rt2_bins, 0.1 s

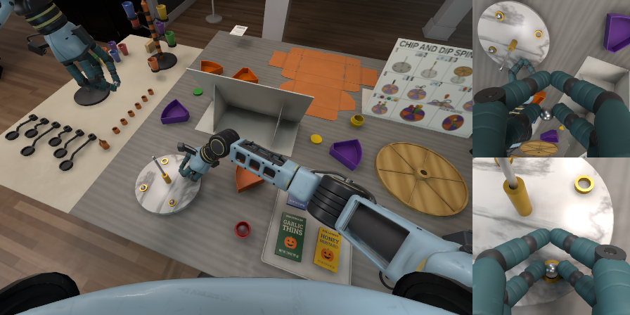R 466 173 51, 5 64 -77, 100 -7 0, 0, tips 19 -8 130, 19 6 130, -19 14 131, -19 -13 131. L 557 327 338, 0 -26 -97, 100 0 0, 0, tips 19 6 131, 19 -7 130, -19 -18 131, -19 9 131. Base. Head 0 57. Camera 125 2 659, 54 0 -84, 0 -100 0

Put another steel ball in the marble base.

0 128 128 128 128 128 128 254 128 125 128 128 132 129 128 130 129 128 126 129 128 128 128 128 128 128 255 128 128 128 128 128 128 128 128 128 128 128 128 128 128 128 128 128
